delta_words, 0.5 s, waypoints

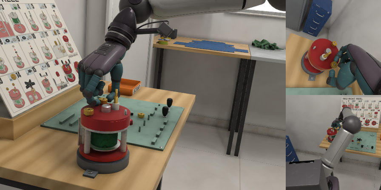R -67 237 670, 0 100 0, -58 0 -82, 13, tips 17 27 106, 17 67 108, 6 44 74, -10 40 66, -21 39 60. Base. Camera 339, 3 29 96, 100 -8 0

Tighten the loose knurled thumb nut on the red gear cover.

R up 1 near 2 ccw 1 close 8t501508498i501492497m500500498r500500500l500500500 B500500500
